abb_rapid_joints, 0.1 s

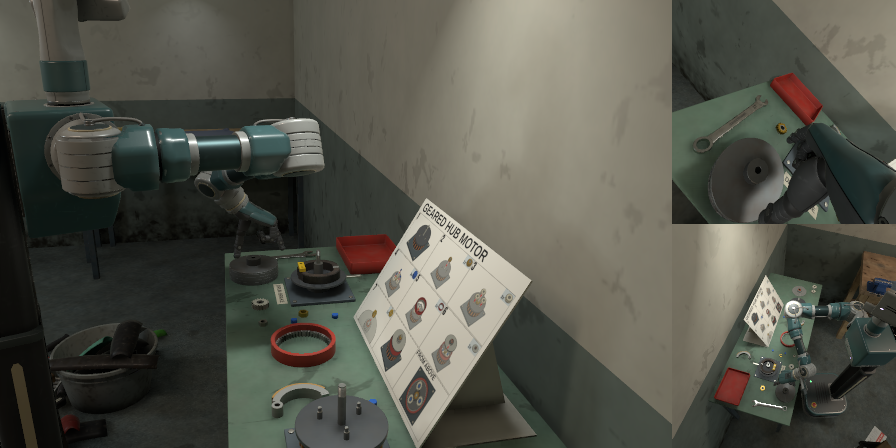R joints 90 6 -112 110 47 -85 117, 448 121 78, 0 0 -100, 100 -6 0, 71, tips 15 -12 123, 15 105 123, 6 44 74, -10 41 66, -22 39 60. Torso joints 736. Base. Camera -41 -1104 585, 47 82 -32, 87 -50 1
MoveAbsJ [90.0,5.6,-111.9,109.8,47.0,-84.7,117.2], vmax, fine, tool0;
g_MoveTo 71.3;
Set_thumb [14.7,-11.9,122.6];
Set_index [14.9,105.3,123.5];
Set_middle [6.2,43.6,74.4];
Set_ring [-9.9,40.7,65.7];
Set_little [-21.6,39.1,59.9];
Set_torso [735.6];
Set_base [0.0,0.0,0.0];

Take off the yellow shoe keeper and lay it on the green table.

MoveAbsJ [90.2,6.1,-112.1,110.2,46.9,-84.1,117.7], vmax, fine, tool0;
g_MoveTo 69.6;
Set_thumb [14.7,-9.5,123.6];
Set_index [14.9,102.8,124.4];
Set_middle [6.2,43.5,74.3];
Set_ring [-9.9,40.8,65.4];
Set_little [-21.2,39.3,59.5];
